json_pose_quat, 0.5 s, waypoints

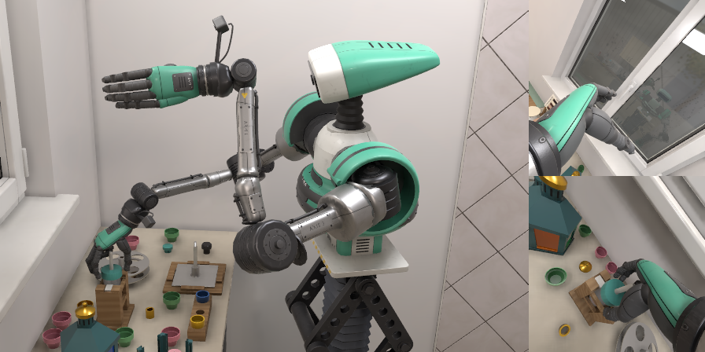R 569 -212 156, -1 -1 -100, 97 23 -2, 64, tips 15 7 124, 24 86 125, 6 87 125, -10 40 66, -22 39 57. L 500 121 765, 71 -66 -23, -70 -71 -11, 96, tips 15 12 123, 21 -106 124, 4 -106 125, -13 -107 122, -28 -104 102. Base. Camera 512 1447 1108, -19 -90 -38, -98 20 3
{"right": {"position": [0.569, -0.212, 0.156], "rotation": [0.001, -0.619, -0.785, 0.009], "gripper": 0.064, "thumb": [0.015, 0.007, 0.124], "index": [0.024, 0.086, 0.125], "middle": [0.006, 0.087, 0.125], "ring": [-0.010, 0.040, 0.066], "little": [-0.022, 0.039, 0.057]}, "left": {"position": [0.500, 0.121, 0.765], "rotation": [0.193, 0.712, -0.330, 0.589], "gripper": 0.096, "thumb": [0.015, 0.012, 0.123], "index": [0.021, -0.106, 0.124], "middle": [0.004, -0.106, 0.125], "ring": [-0.013, -0.107, 0.122], "little": [-0.028, -0.104, 0.102]}, "base": [0.000, 0.000, 0.000]}

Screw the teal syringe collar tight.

{"right": {"position": [0.571, -0.213, 0.157], "rotation": [0.004, -0.195, -0.981, 0.004], "gripper": 0.065, "thumb": [0.015, 0.008, 0.124], "index": [0.024, 0.087, 0.125], "ring": [-0.010, 0.040, 0.065], "little": [-0.021, 0.039, 0.059]}, "left": {"position": [0.500, 0.120, 0.766], "rotation": [0.193, 0.714, -0.329, 0.588]}}
